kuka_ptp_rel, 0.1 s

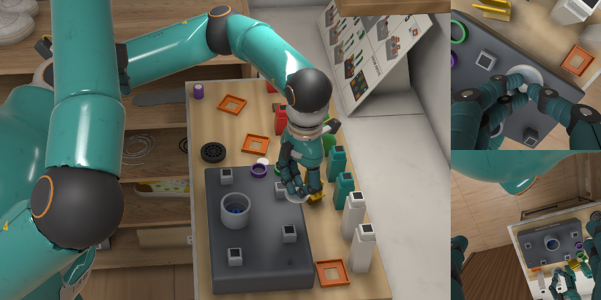R joints 153 37 -58 95 139 -106 18, 216 44 400, 0 0 -100, 0 100 0, 126, tips 0 -75 146, 12 74 147, -12 74 147. L joints 107 59 -63 94 -82 102 12, 517 161 159, 1 1 -100, 67 -74 0, 0, tips 0 10 145, 12 -10 147, -12 -4 146. Torso joints 431. Base. Camera 495 -622 1030, -10 70 -71, 99 14 0

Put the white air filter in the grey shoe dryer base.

L: PTP_REL {A1 -0.21, A2 1.19, A3 0.78, A4 4.84, A5 1.35, A6 -0.19, A7 3.83}
